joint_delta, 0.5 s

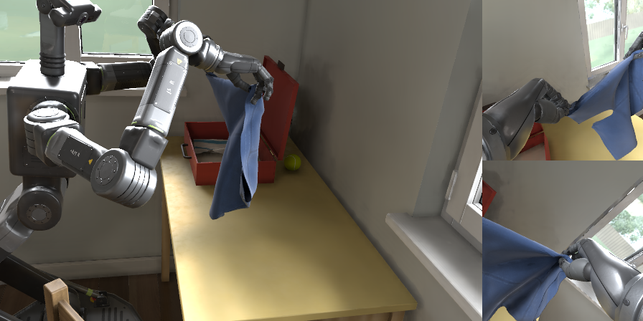R joints 96 60 -38 107 70 -88 27, 500 -306 481, 42 4 -90, 89 18 42, 0, tips 22 64 115, 21 86 129, 4 43 124, -13 69 122, -27 71 110. L joints 91 23 -40 121 52 -97 75, 447 5 463, 33 -50 -80, -90 8 -42, 0, tips 15 -43 124, 24 -48 125, 5 -48 127, -13 -47 122, -28 -49 109. Torso joints 246. Base. Camera 225 -1331 818, 22 88 -43, 97 -21 8

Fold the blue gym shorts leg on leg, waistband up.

R503498499499498496501500t496502499i500502499m500497498r500500500l500500500 L500500501501501499500500t503475489i495515493m499508495r500499500l500500500
